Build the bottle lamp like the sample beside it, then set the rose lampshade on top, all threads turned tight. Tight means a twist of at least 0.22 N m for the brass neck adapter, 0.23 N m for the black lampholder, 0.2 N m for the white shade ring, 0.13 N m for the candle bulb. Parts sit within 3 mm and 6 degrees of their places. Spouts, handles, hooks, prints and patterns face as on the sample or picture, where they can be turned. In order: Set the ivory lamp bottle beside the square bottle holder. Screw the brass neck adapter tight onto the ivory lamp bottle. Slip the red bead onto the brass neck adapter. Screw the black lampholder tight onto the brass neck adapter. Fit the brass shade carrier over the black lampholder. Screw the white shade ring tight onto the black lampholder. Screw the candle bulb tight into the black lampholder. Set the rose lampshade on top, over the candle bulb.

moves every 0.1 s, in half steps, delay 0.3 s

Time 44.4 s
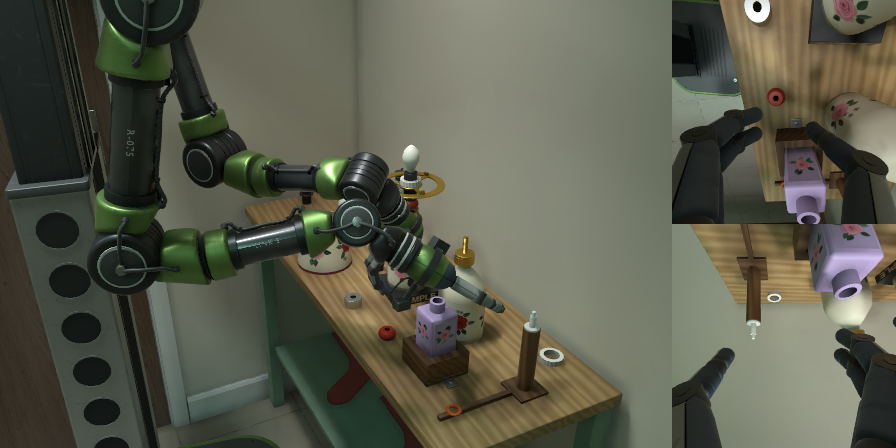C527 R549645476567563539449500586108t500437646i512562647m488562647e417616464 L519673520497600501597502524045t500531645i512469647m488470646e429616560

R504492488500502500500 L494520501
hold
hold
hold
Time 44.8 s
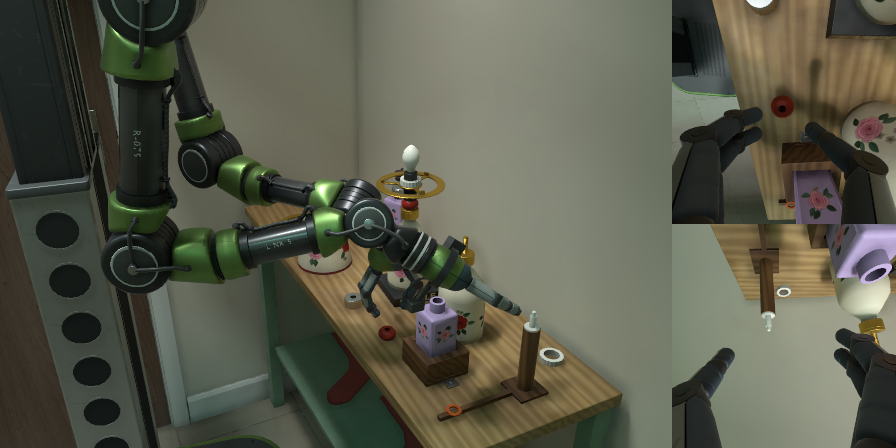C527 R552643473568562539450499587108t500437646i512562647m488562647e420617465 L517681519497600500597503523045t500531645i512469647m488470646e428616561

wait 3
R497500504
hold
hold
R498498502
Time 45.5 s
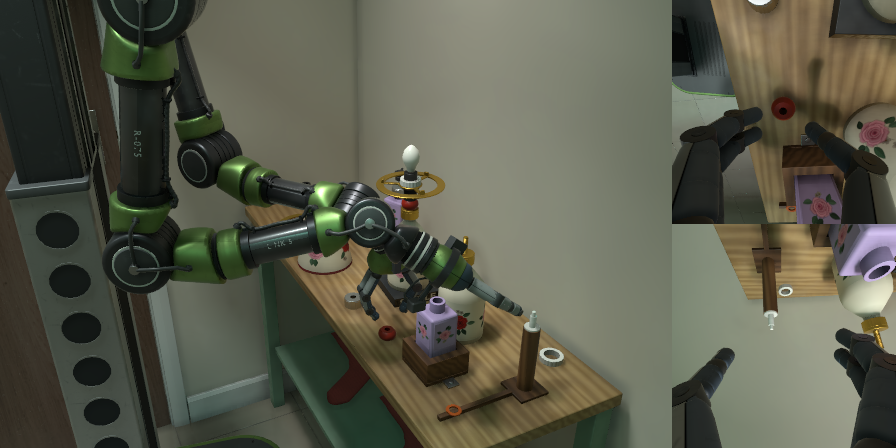C527 R552643473568562539451499587108t500437646i512562647m488562647e420617465 L517681519497600500597503523045t500531645i512469647m488470646e428616561

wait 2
L500518500
L500540500
L498558502
L496564501
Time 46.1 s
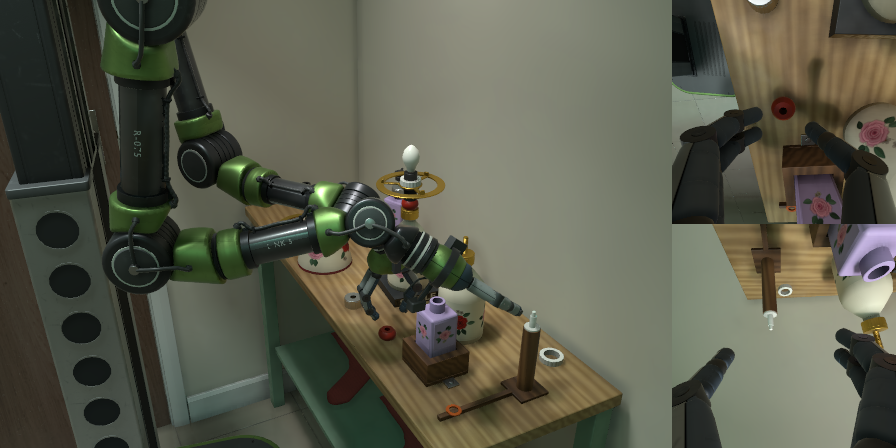C527 R552643473568562539451499587108t500437646i512562647m488562647e420617465 L517682519498600499597503523045t500531645i512469647m488470646e428616561

L496558501
L496546499
L498528500
hold
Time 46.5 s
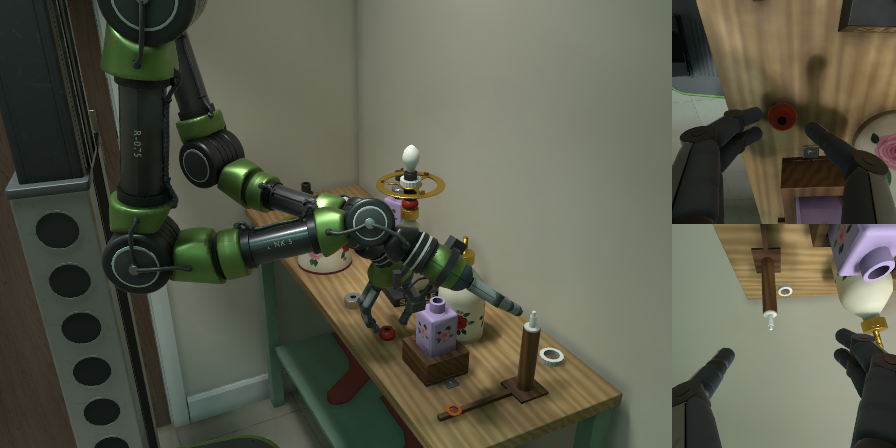C527 R552643473568562539451499587108t500437646i512562647m488562647e420617465 L517691519497600500597503523045t500531645i512469647m488470646e430616560

hold
hold
hold
hold
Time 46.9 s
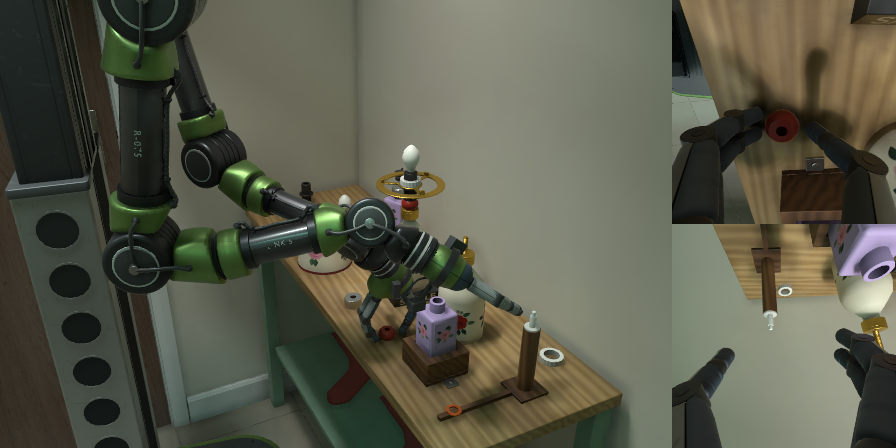C527 R552643473568562539451499587108t500437646i512562647m488562647e420617465 L517695519498600500597502523045t500531645i512469647m488470646e430615560

L498500502t500496500i500505499m500504500
Li500506499m500505500
Lt500495500i500506500
L496500501t500495500i500505500m500505500
Li500504500m500504500
L496496501t500498500i500501500m500501500
L498478500t500497499i500503499m500502499
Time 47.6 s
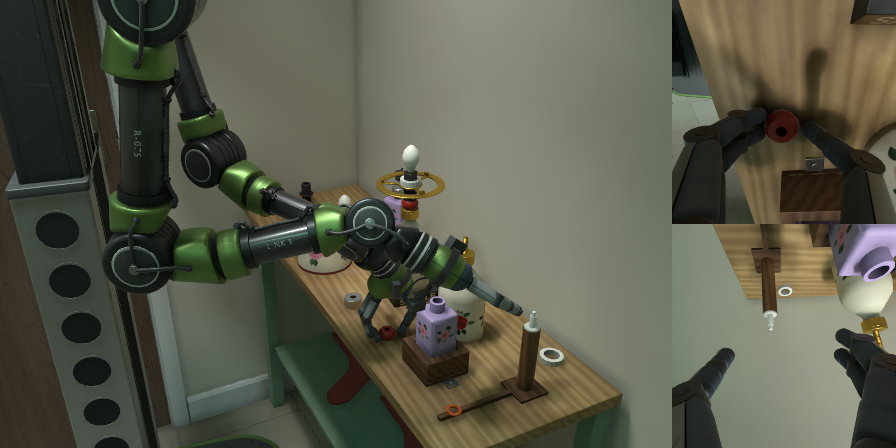C527 R552643473568562539451499587108t500437646i512562647m488562647e420617465 L517695519498600500597502523035t500527645i512475647m488474646e430615560

L500452500500496500500t500493498i500506499m500505499
L508420501500484500500t500489497i500509498m500508498
L515400504500472500500
L525390506500462500500i500508498
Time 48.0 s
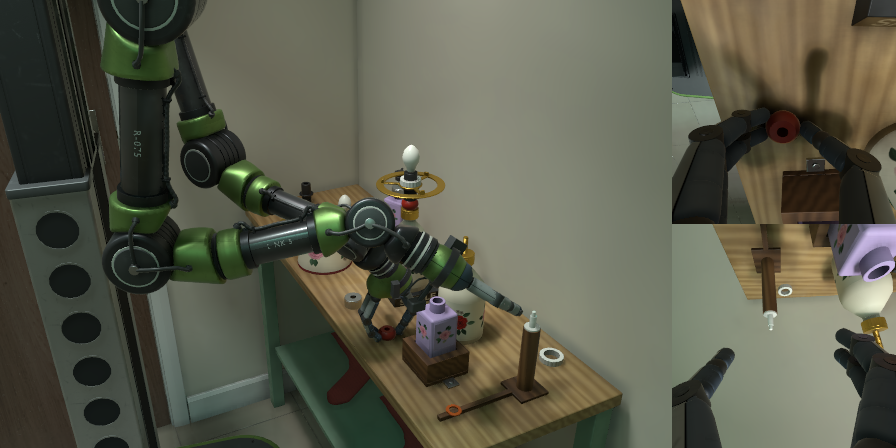C527 R552643473568562539451499587108t500437646i512562647m488562647e420617465 L516694519498600500597502523030t500524645i512477646m488477646e430616560

L535388508500456500500m500508499
L541388508500452500500
L545388509500452500500m500508498
L549386508500452500500
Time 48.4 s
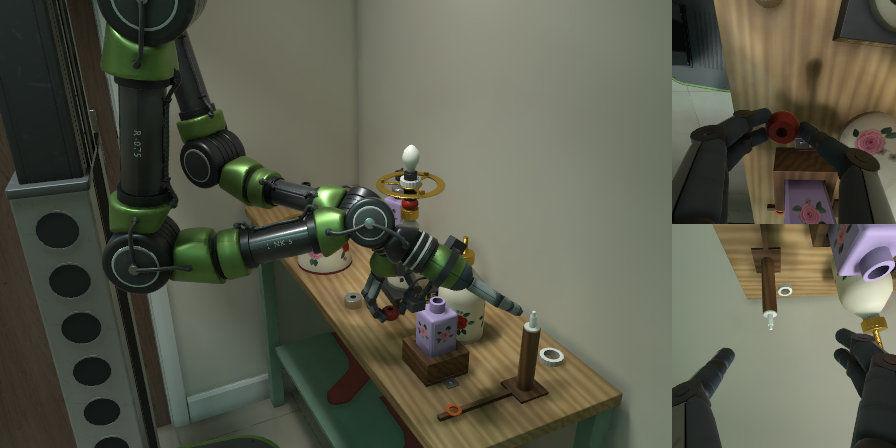C527 R552643473568562539451499587108t500437646i512562647m488562647e420617465 L519679520498600499593502537027t500522645i512479646m488478646e432615559

L552386506500452500500
L554388506500450500500
L556390507500450500500
L560392507502452500500
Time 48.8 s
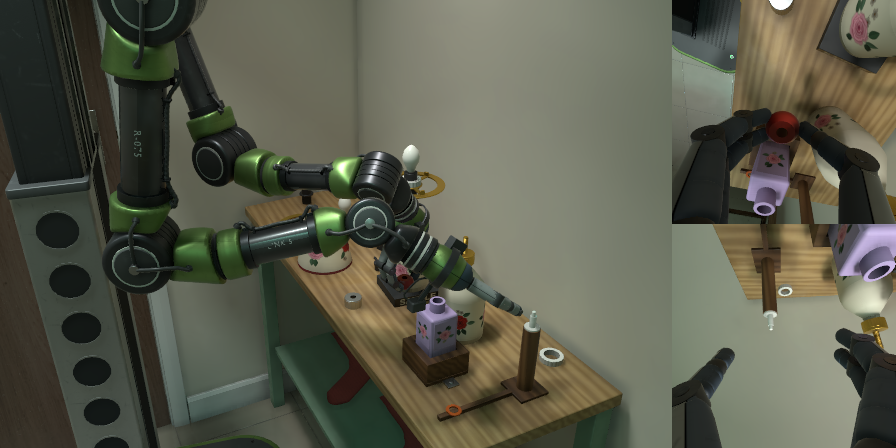C527 R552643473568562539451499587108t500437646i512562647m488562647e420617465 L527661521498600498580502560026t500522645i512479646m488478646e441612554

L564394508502452502500
L569402509500454502500
L574414508500456500500
L572436507500462500500
